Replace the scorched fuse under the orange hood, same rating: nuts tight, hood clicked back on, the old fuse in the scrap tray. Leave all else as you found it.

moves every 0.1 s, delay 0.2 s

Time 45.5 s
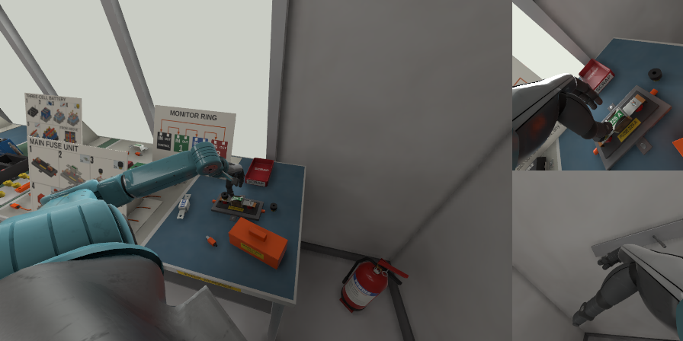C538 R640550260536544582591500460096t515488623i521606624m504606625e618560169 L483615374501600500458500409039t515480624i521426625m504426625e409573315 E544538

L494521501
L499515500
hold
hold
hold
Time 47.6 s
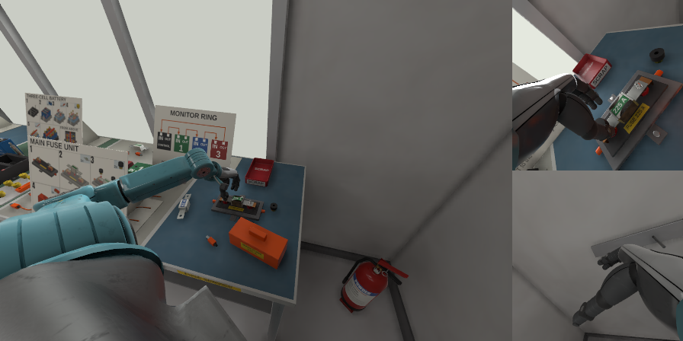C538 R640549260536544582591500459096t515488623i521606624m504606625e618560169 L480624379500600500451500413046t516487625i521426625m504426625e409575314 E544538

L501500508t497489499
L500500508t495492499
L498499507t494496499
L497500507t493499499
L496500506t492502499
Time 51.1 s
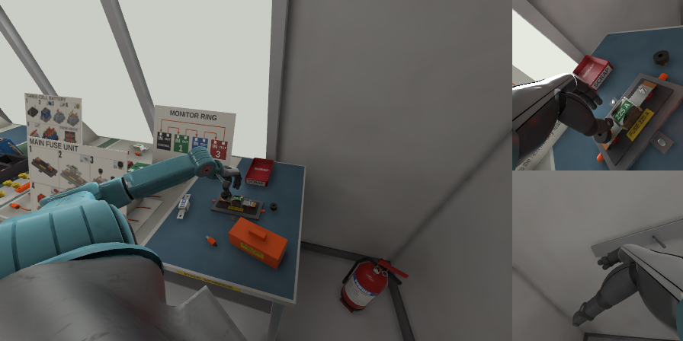C538 R640549260536544582591500459096t515488623i521606624m504606625e618560169 L481624381500600500451500413034t520475624i521426625m504426625e410574316 E544538

L495501506t492504500
L494501505t492507500
L492501504t493509501
L492502502t494511501
L492502500t495513501
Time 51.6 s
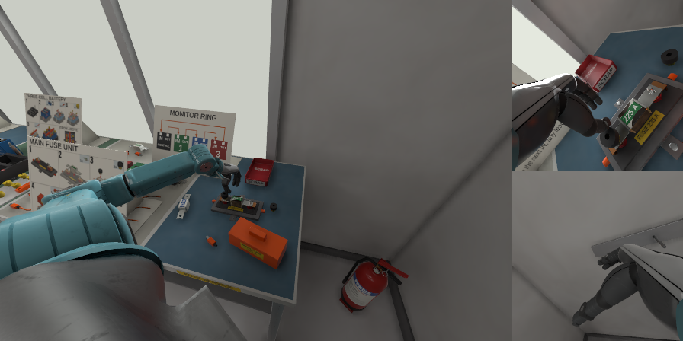C538 R640550260536544582591500459096t515488623i521606624m504606625e618560169 L480623384500600500451500413031t515471623i521426625m504426625e411574317 E544538

L492503498t496514501
L492503497t498516502
L493503495t501516502
L494502494t504515502
L495502493t506510501
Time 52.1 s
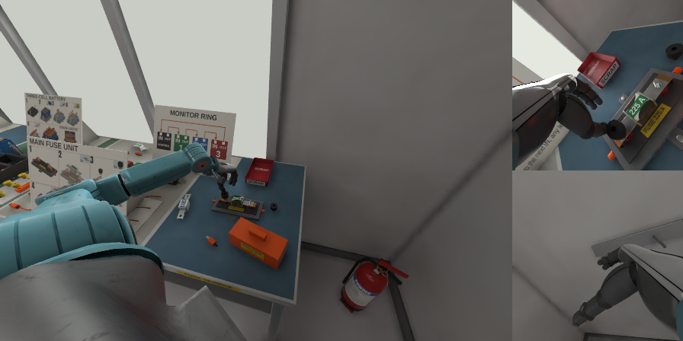C538 R640549260536544582591500459096t515488623i521606624m504606625e618560169 L477623385500600500451500413035t509476623i521426625m504426625e409573316 E544538

L497501493t507506500
L499501493t507502500
L500500493t507499500
L501500494t505496500
L501500495t504494500
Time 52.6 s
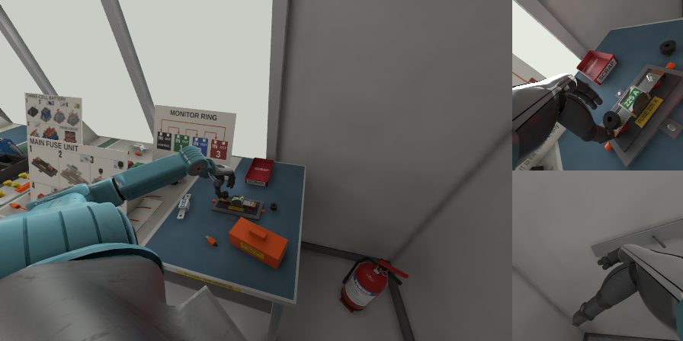C538 R640549260536544582591500459096t515488623i521606624m504606625e618560169 L475624381500600500450500413050t514491625i521426625m504426625e407573313 E544538

L503500495t503493500
L505500495t503492500
L506500496t502492500
L506500497t502491500
L506499499t502491499
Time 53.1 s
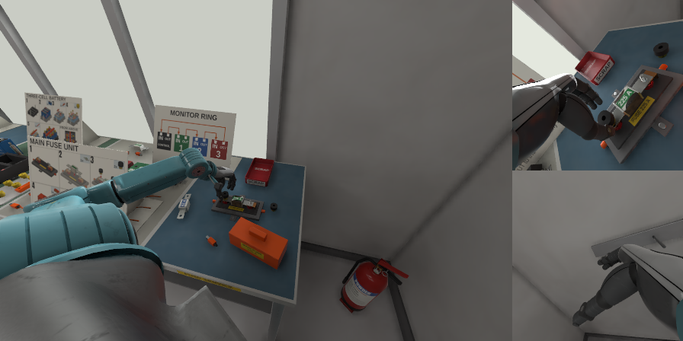C538 R640549260536544582591500459096t515488623i521606624m504606625e618560169 L476624379500600500450500413046t516487625i521426625m504426625e407574312 E544538

L504499500t502490499
Lt502490499
Lt501489499
Lt501489499
Lt501488499
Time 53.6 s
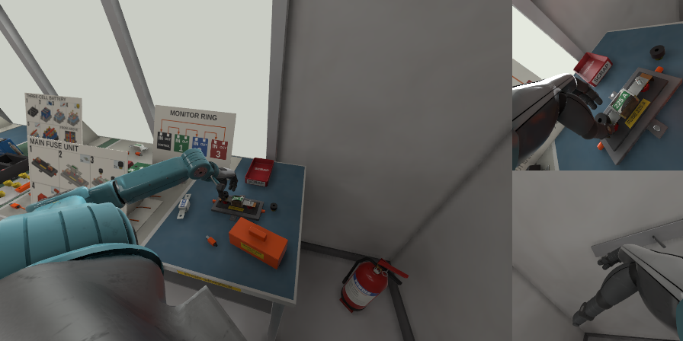C538 R640549260536544582591500459096t515488623i521606624m504606625e618560169 L477624378500600500451500413044t516484625i521426625m504426625e407575313 E544538

L503500502
L506499503t500488498
L507499505t500488498
L506499506t499488498
L505499508t497488498
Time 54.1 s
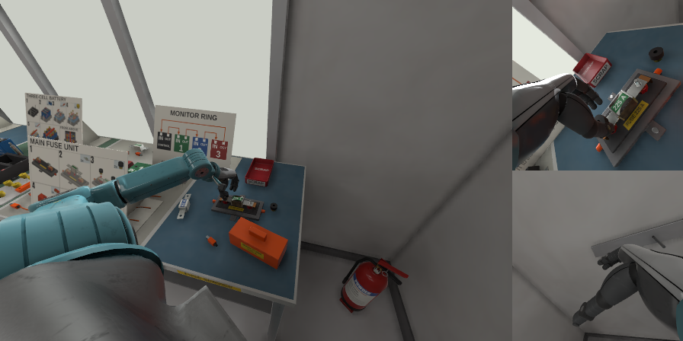C538 R640549260536544582591500459096t515488623i521606624m504606625e618560169 L479624378500600500451500413042t517482625i521426625m504426625e408575313 E544538

L503499508
L501500509t495493498
L500500509t495497499
L498500509t494499499
L497500508t493502500
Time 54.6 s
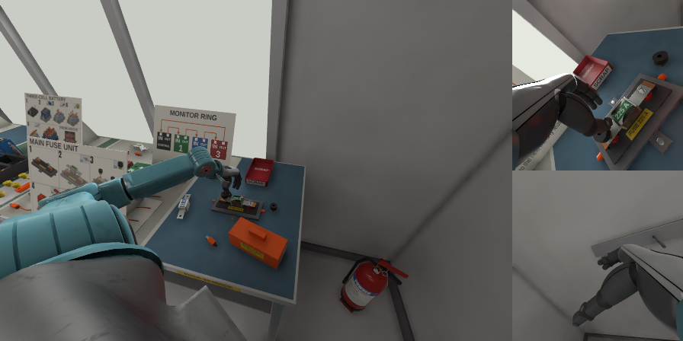C538 R640549260536544582591500459096t515488623i521606624m504606625e618560169 L481624380500600500451500413032t519473623i521426625m504426625e410575316 E544538

L495501506t493505501
L494501505t493508501
L492501505t494510501
L491502503t494511501
L491502500t495513502
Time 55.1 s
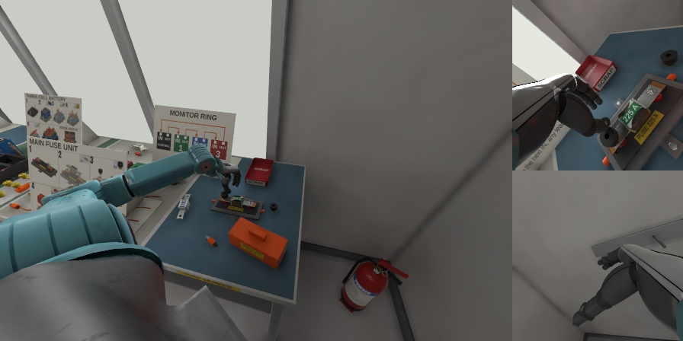C538 R640550260536544582591500459096t515488623i521606624m504606625e618560169 L480623383501600500451500413030t516471623i521426625m504426625e410574317 E544538

L491503498t496515502
L492503496t499516502
L493503495t502516501e494497495
L495502493t504514501
L496501493t506510501
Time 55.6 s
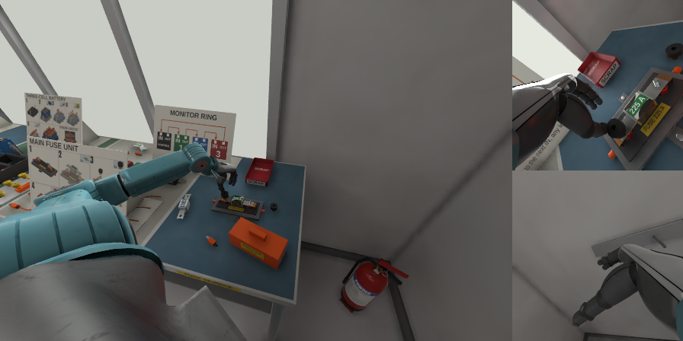C538 R640549260536544582591500459096t515488623i521606624m504606625e618560169 L476623384500600500451500413039t508479624i521426625m504426625e409573316 E544538

L497501493t507505501
L499500493t507501500
L501500493t506497500
L502500494t504495500
L503500494t503494500
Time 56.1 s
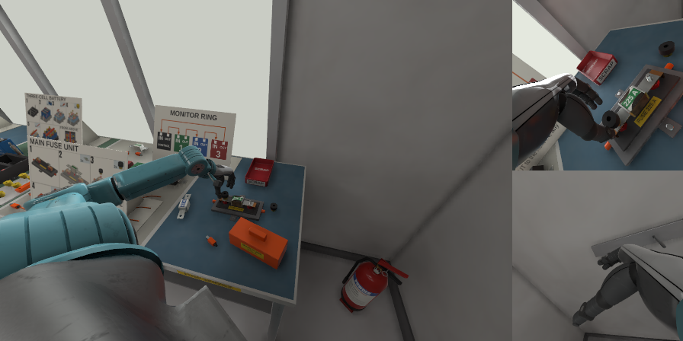C538 R640550260536544582591500459096t515488623i521606624m504606625e618560169 L475623381500600500450500413049t515490625i521426625m504426625e407573313 E544538

L505500495t503493500
L506500496t503493500
L507500497t502492500
L507500499t502491499
L507500501t502491499
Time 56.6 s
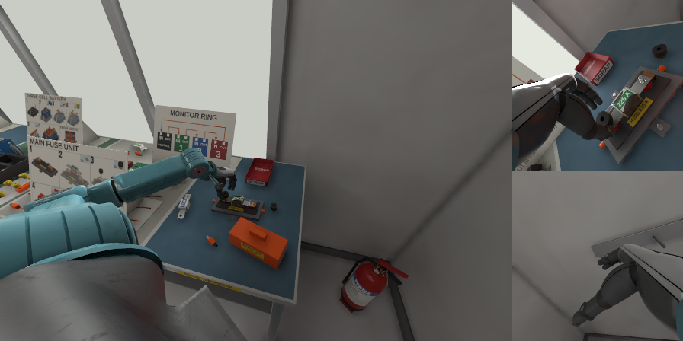C538 R640550260536544582591500459096t515488623i521606624m504606625e618560169 L477624378500600500450500413045t516486625i521426625m504426625e407574313 E544538

L507499503t502491499
L507499505t501490499
L506499507
L504499508t498490499
L502500509
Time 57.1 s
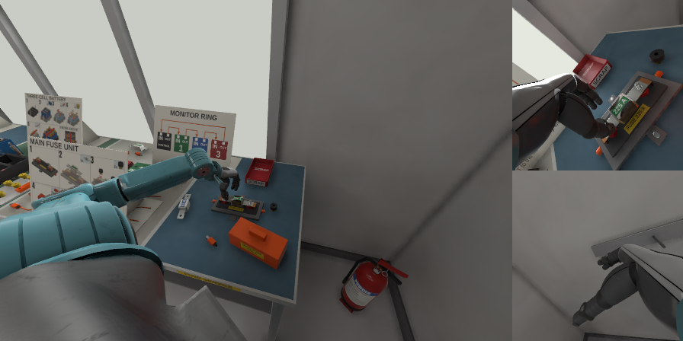C538 R640550260536544582591500459096t515488623i521606624m504606625e618560169 L480624378500600500451500413043t518484625i521426625m504426625e408574315 E544538

L500500509t495492499
L499500508t494496499
L497499508t493497499
L495500508t492500499
L493500507t492503500
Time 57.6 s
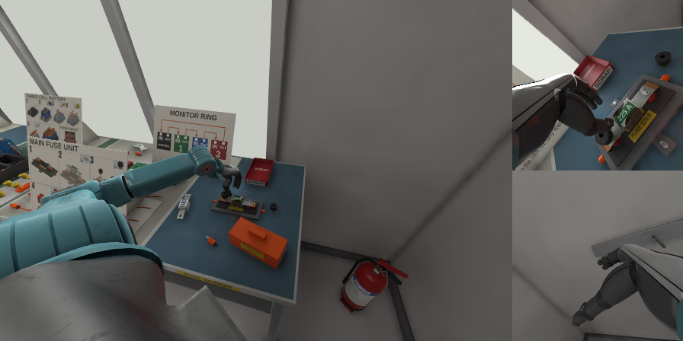C538 R640550260536544582591500459096t515488623i521606624m504606625e618560169 L481623381500600500451500413034t520475624i521426625m504426625e410574317 E544538

L492501505t492506500
L491502503t493509501
L491502501t494511501
L491502499t495513501
L492503497t497515502
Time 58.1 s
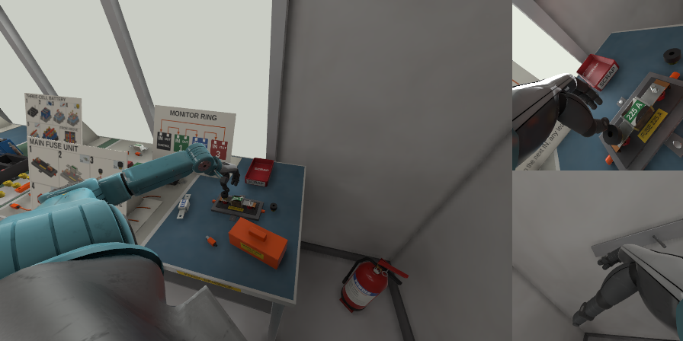C538 R640550260536544582591500459096t515488623i521606624m504606625e618560169 L479623384500600500451500413030t513471622i521426625m504426625e410573317 E544538

L493503495t500515502
L495502493t503514502
L496501493t505510501
L497501493t507507501
L499500493t508503500
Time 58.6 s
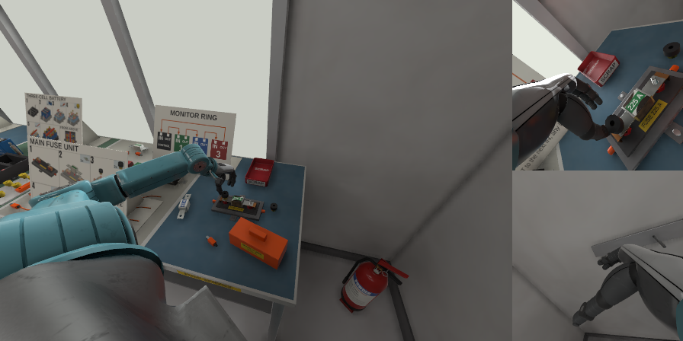C538 R640550260536544582591500459096t515488623i521606624m504606625e618560169 L475623383500600500450500413044t508484624i521426625m504426625e408572315 E544538

L500500493t507500500
L502500494t505497500
L503500494t504495500
L505500495t503494500
L506500496t503493500
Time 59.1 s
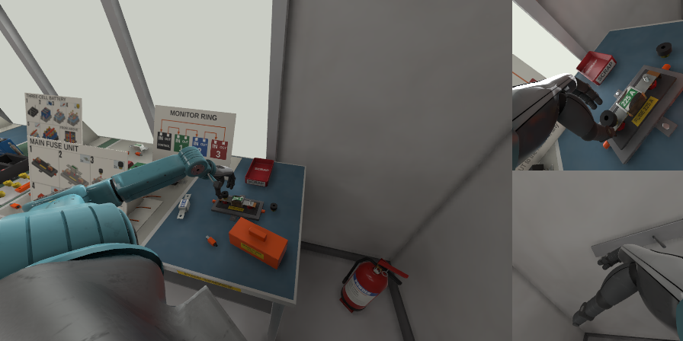C538 R640549260536544582591500459096t515488623i521606624m504606625e618560169 L475623380500600500450500413048t515489625i521426625m504426625e407573312 E544538

L507500497t503492500
L505500499t503492500
Lt503491499
Lt502491499
Lt501491499
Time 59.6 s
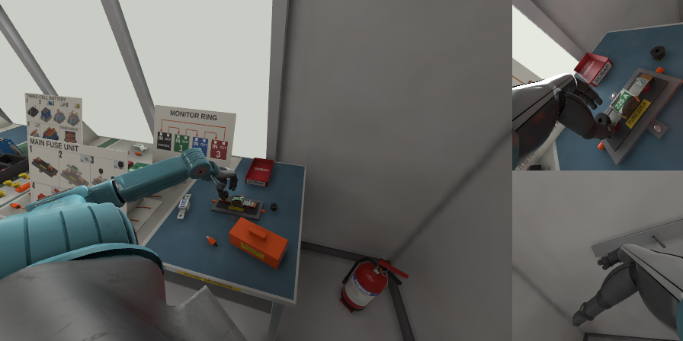C538 R640550260536544582591500459096t515488623i521606624m504606625e618560169 L477623378500600500451500413044t516485625i521426625m504426625e407574313 E544538

Lt500491499
Lt499490499
hold
L503499503t499489499
L506499503
L507499505t499489498
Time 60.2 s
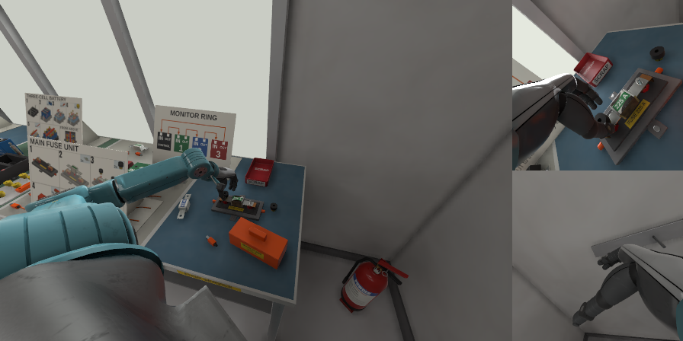C538 R640550260536544582591500459096t515488623i521606624m504606625e618560169 L478623378500600500451500413043t517484625i521426625m504426625e407574313 E544538

L506500506t498488498
L504500507
L503499508
L501499509t495492498
L500500509t495495499e502495506
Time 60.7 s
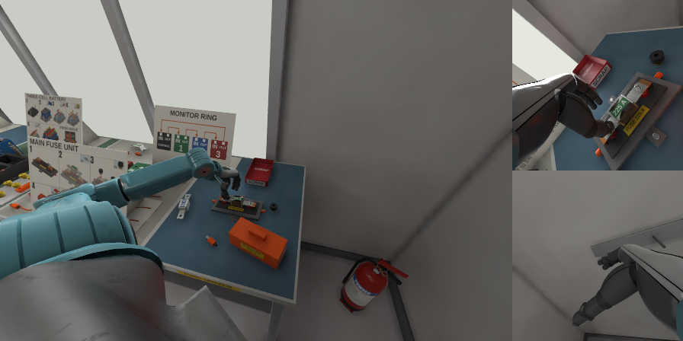C538 R640550260536544582591500459096t515488623i521606624m504606625e618560169 L480623378500600499451500413039t518480624i521426625m504426625e409574315 E544538

L498500508t494498499
L497500508t493501500
L496500507t493504501
L495501506t493506501
L493501505t493508501
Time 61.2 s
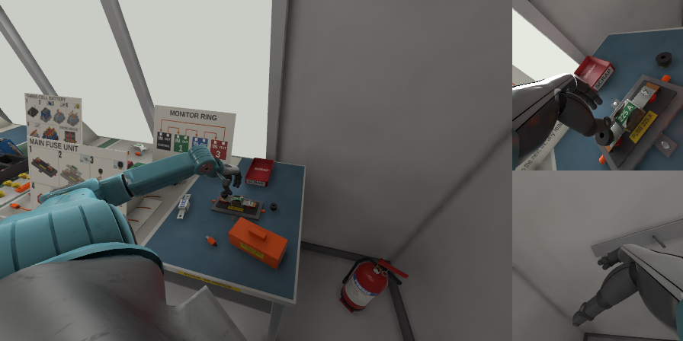C538 R640550260536544582591500459096t515488623i521606624m504606625e618560169 L481623382501600500451500413031t518471623i521426625m504426625e410573317 E544538

L492502504t493510501
L492502502t494512501
L492503500t496513501
L492503499t498514501
L492503497t499515501
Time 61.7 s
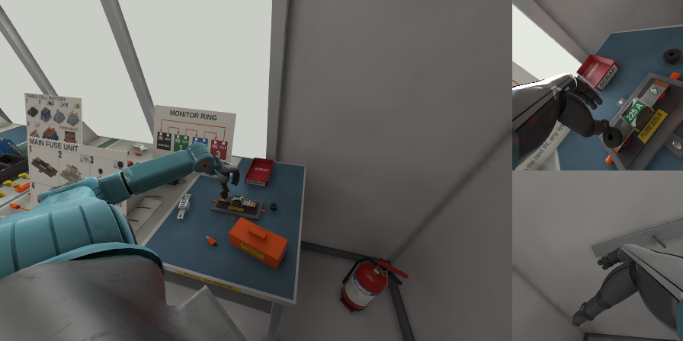C538 R640550260536544582591500459096t515488623i521606624m504606625e618560169 L479622384500600500451500413032t512473623i521426625m504426625e410572318 E544538

L493502495t501513501
L494502494t503513501
L496501495t505507501
L497501495t506503500
L498500495t505499500
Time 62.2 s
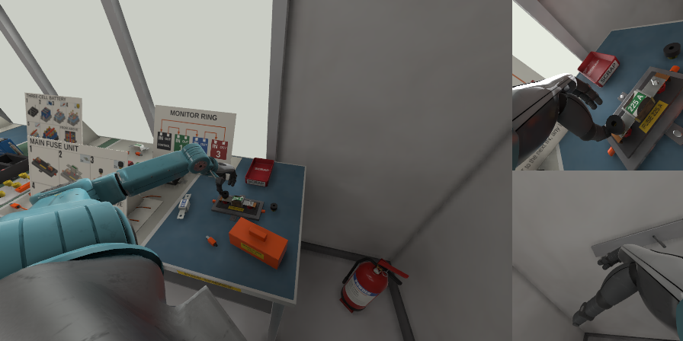C538 R640549260536544582591500459096t515488623i521606624m504606625e618560169 L476623383500600500450500413046t509487624i521426625m504426625e408572315 E544538

L499500494t505496500
L500499494t504494500
L502500495t503493500
L503500495t502493500
L504500496t501493500
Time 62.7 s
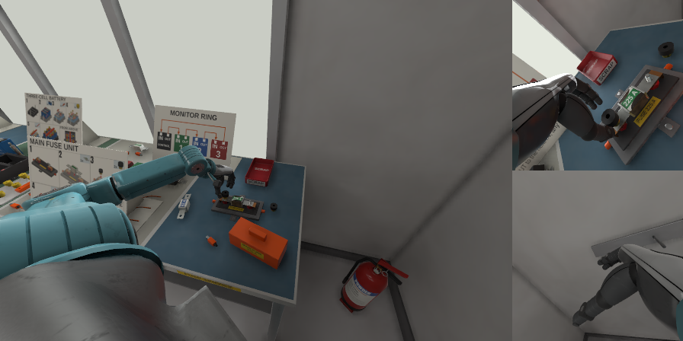C538 R640549260536544582591500459096t515488623i521606624m504606625e618560169 L475623380500600500451500413047t515488625i521426625m504426625e406573313 E544538

L504500497t501492500
Lt501492500
hold
Lt500492499
L501500501t500492499
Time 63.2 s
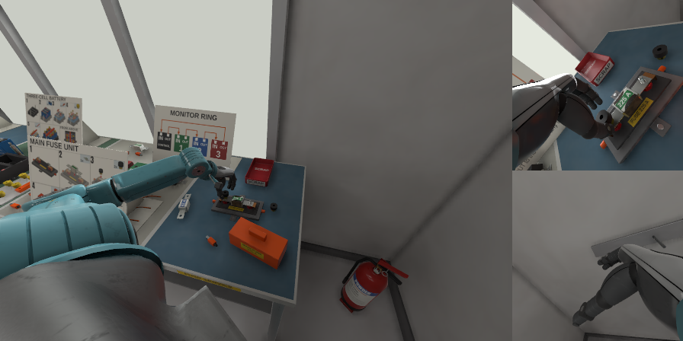C538 R640549260536544582591500459096t515488623i521606624m504606625e618560169 L476623378500600500451500413043t516484625i521426625m504426625e407573313 E544538

Lt500491499
L498500496
L495500490t500491498
L495500490
Lt500499499
Lt499504501
Lt499506501
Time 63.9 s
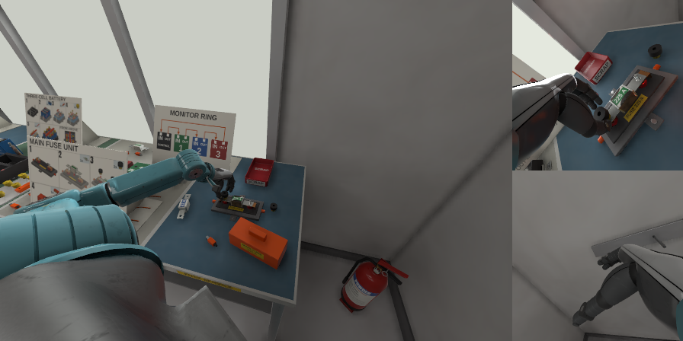C538 R640549260536544582591500459096t515488623i521606624m504606625e618560169 L475623375500600500451500413034t516475623i521426625m504426625e405574309 E544538

hold
Lt500497500i500503500m500504500
Lt500490500i500509500m500509500
Lt500489500i500511500m500511500
Lt500490500i500511500m500511500
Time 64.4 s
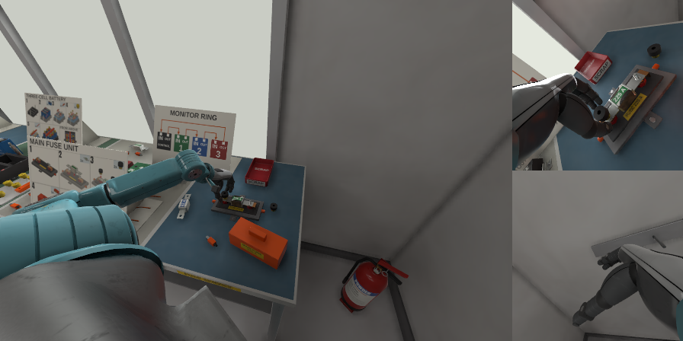C538 R640550260536544582591500459096t515488623i521606624m504606625e618560169 L475623375500600500451500413038t515479624i521426625m504426625e405574309 E544538

Lt500499500i501500500m501500500
Lt501492497i500503498m500499499
Lt502485495i500507497m500501498
Lt502484495i499510497m500503498
Lt502484495i499511497m500505498
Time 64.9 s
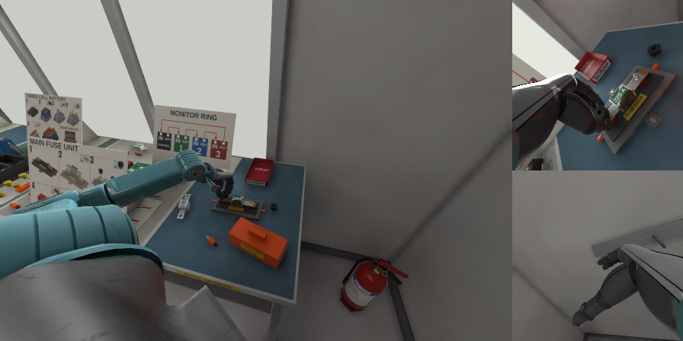C538 R640550260536544582591500459096t515488623i521606624m504606625e618560169 L475623375500600500451500413022t515471624i521434625m504435625e405574309 E544538

hold
L501499500500492500500m500504499
L501499500500472500500i500511497
L501500501500455500500
L501500501500447500500
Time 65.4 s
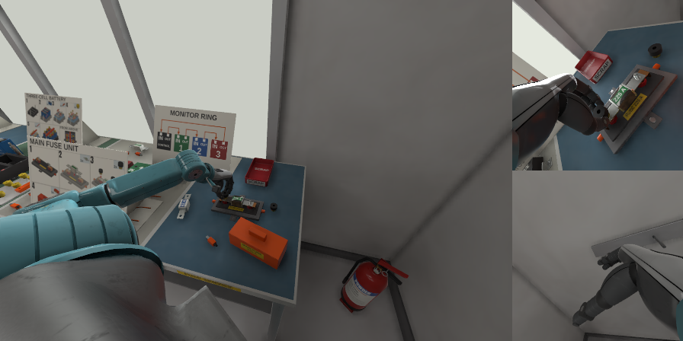C538 R640549260536544582591500459096t515488623i521606624m504606625e618560169 L475623375500600500454500411019t515469624i521434625m504436624e405575309 E544538

L501498501500453501500
L501497501501473501500
hold
L500499500500499500500
hold
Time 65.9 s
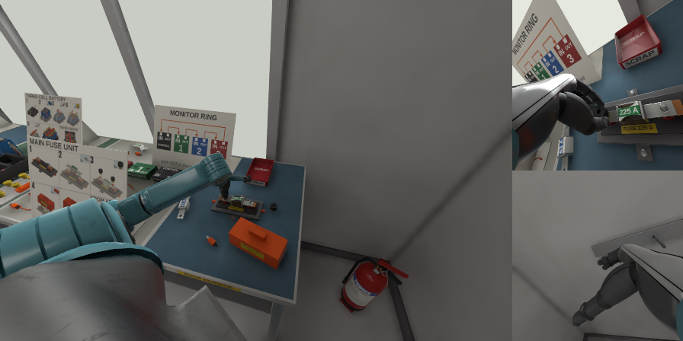C538 R640550260536544582591500459096t515488623i521606624m504606625e618560169 L475622375500600500526500403019t514469624i521434625m504436624e419587314 E544538

hold
L500494500
L498489500
L493489499
L485494497
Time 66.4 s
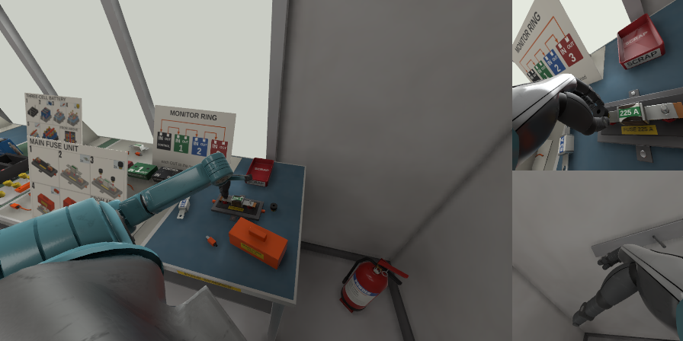C538 R640549260536544582591500459096t515488623i521606624m504606625e618560169 L475621375500600500527500404019t515469624i521434625m504436624e419587314 E544538

L474497495
L465500493
L462505493
L465510493
L474518495e487501476
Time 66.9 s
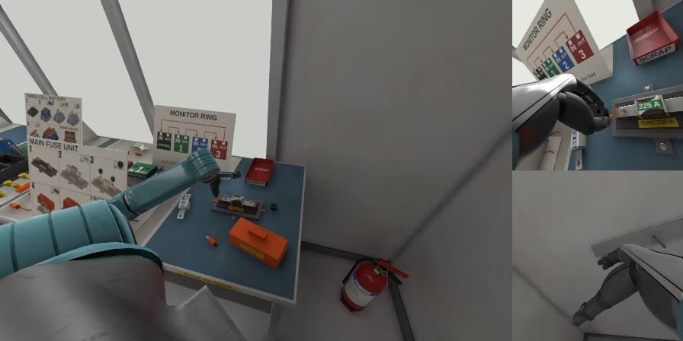C538 R640550260536544582591500459096t515488623i521606624m504606625e618560169 L465618373500600500526500404019t515469623i521434625m504436624e411584309 E544538

L484524497e492502482
L490525499
L494523498
L497518499
L499513499
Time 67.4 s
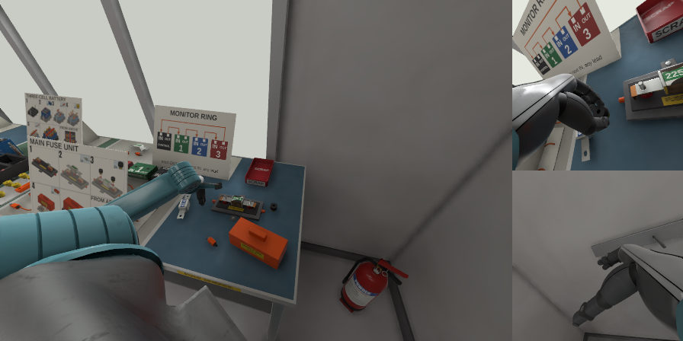C538 R640550260536544582591500459096t515488623i521606624m504606625e618560169 L453628371500600500526500404019t515469623i521434625m504436624e405585297 E544538

L500506500
hold
hold
L500500500t503489497i499509498m501503499
L500500500500501500500t501496499i500503499m500501500
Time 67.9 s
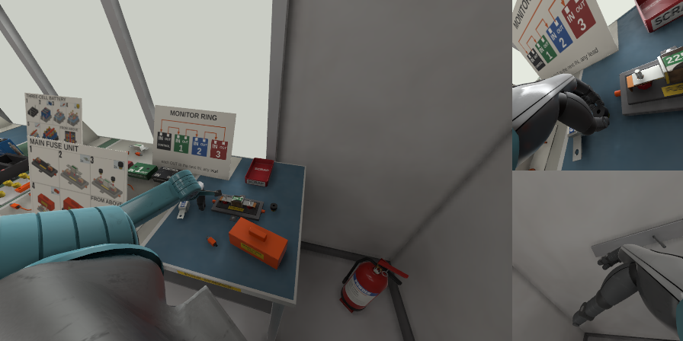C538 R640550260536544582591500459096t515488623i521606624m504606625e618560169 L452633371500600500526500404019t515469623i521434625m504436624e406587295 E544538

Lt500501500i500499500m500499500
Lt499501500i500499500
L500500500500501500500t499502500i500498500m500498500
L500499500t500502500i500498500m500497500
L500492500500500500500t500507500i500494500m500494500
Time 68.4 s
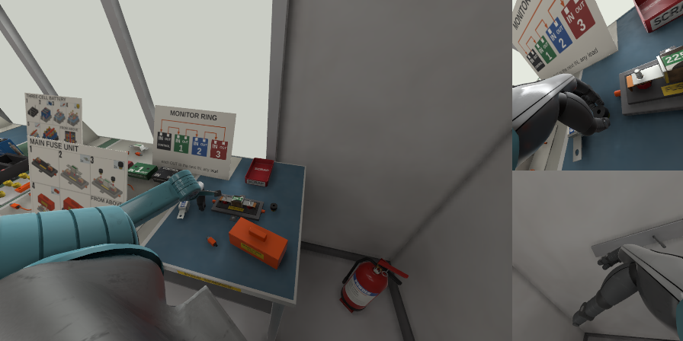C538 R640550260536544582591500459096t515488623i521606624m504606625e618560169 L452633371500600500526500403023t515471624i521432625m504435624e406587295 E544538

L501482500t500510500i500492500m500491500
L504473501500501497500i500494500
L509469501500504493500
L517471502500508487500m500498501
L524476502500512481500t501501501
